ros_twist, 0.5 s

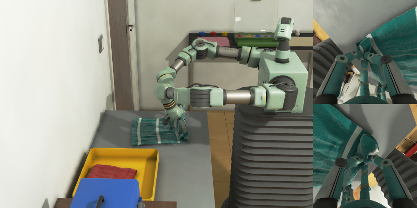R 496 -85 852, -37 -3 -93, -93 -5 37, 5, tips 0 -11 146, 8 6 147, -10 5 147. L 492 70 851, -37 -2 -93, 93 6 -37, 8, tips 0 6 145, 10 -9 147, -13 -9 147. Base. Camera 445 1838 1891, 9 -89 -45, -100 -8 -2

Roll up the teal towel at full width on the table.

right_twist: {linear: {x: 0.038, y: 0.001, z: -0.022}, angular: {x: -0.01, y: 0.12, z: 0.04}}
right_gripper: {position: 0.034}
right_thumb: {thumb_x: 0.000, thumb_y: 0.000, thumb_z: 0.000}
right_index: {index_x: 0.000, index_y: 0.000, index_z: 0.000}
right_middle: {middle_x: 0.000, middle_y: 0.000, middle_z: 0.000}
left_twist: {linear: {x: 0.027, y: 0.000, z: -0.022}, angular: {x: -0.01, y: 0.13, z: 0.05}}
left_gripper: {position: 0.032}
left_thumb: {thumb_x: 0.000, thumb_y: 0.000, thumb_z: 0.000}
left_index: {index_x: 0.000, index_y: 0.000, index_z: 0.000}
left_middle: {middle_x: 0.000, middle_y: 0.000, middle_z: 0.000}
cmd_vel: {linear: {x: 0.000, y: 0.000}, angular: {z: 0.000}}
